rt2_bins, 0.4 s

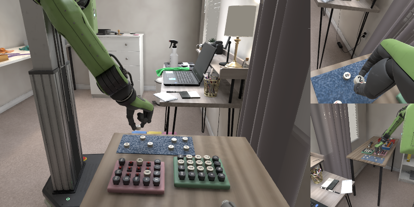R 328 -464 83, -8 13 -99, 85 52 0, 7, tips 15 32 124, 16 63 125, 6 44 67, -10 41 60. Base. Camera 336 -1141 434, 7 93 -37, 100 -7 1

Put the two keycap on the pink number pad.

0 128 128 134 128 128 128 255 128 128 128 128 128 128 128 128 128 128 128 128 128 128 128
